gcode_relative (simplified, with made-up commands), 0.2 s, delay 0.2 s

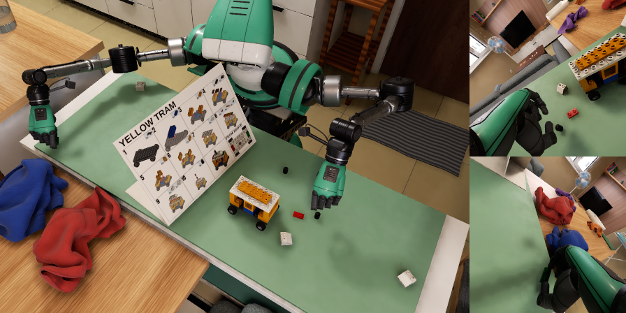R 721 -416 30, 7 -7 -100, 68 73 0, 15, tips 17 25 107, 18 67 107, 6 43 68, -10 40 60, -21 40 55. L 501 439 92, 1 0 -100, -98 -19 -1, 6, tips 18 -32 106, 18 -62 107, 7 -43 74, -10 -40 66, -21 -40 59. Base. Camera 1110 548 1017, -53 -33 -78, -53 84 0

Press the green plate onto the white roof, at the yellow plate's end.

T1 G91 G1 X-0.9 Y0.4 Z9.6 A0.3 B-0.4 C-0.5 S0.4
T1 M100 (middle) 0.0 0.0 -1.8
T1 M100 (ring) 0.1 0.8 -1.3
T1 M100 (little) -0.3 1.0 -1.8
T2 G91 G1 X0.6 Y0.1 Z7.4 A0.0 B0.0 C0.0 S5.7
